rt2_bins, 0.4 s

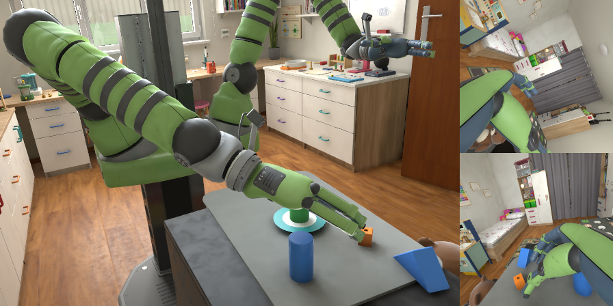R 811 27 58, 18 71 -68, 98 -4 21, 44, tips 15 11 146, 23 70 144, 6 70 144. L 536 415 258, 67 -73 9, -74 -66 14, 118, tips 15 27 141, 23 -110 144, 6 -110 144. Camera 1176 -299 364, -86 36 -36, 42 91 -8

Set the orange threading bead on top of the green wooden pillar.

0 129 142 117 128 128 128 171 128 130 128 128 127 128 128 127 128 128 128 128 128 128 128 0 128 128 128 128 128 128 128 128 128
